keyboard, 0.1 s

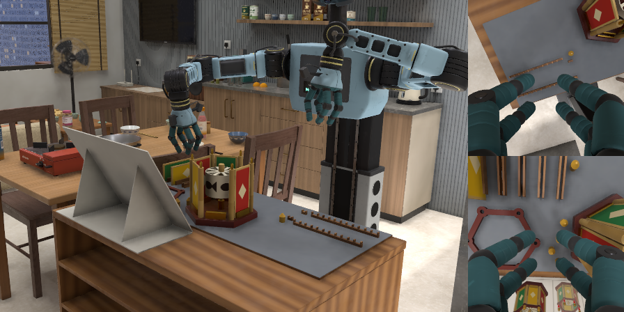R -144 406 1634, 13 99 11, 77 -3 -63, 22, tips 19 -19 131, 19 19 131, -19 19 131, -19 -19 131. L 235 257 1387, -16 98 -8, -45 0 89, 24, tips 19 20 131, 19 -20 131, -19 -20 131, -19 20 131. Base. Camera 590, 0 25 97, 100 -2 0

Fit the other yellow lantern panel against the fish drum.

R> a10 f10 w17 i2 l1 x1 L> x1
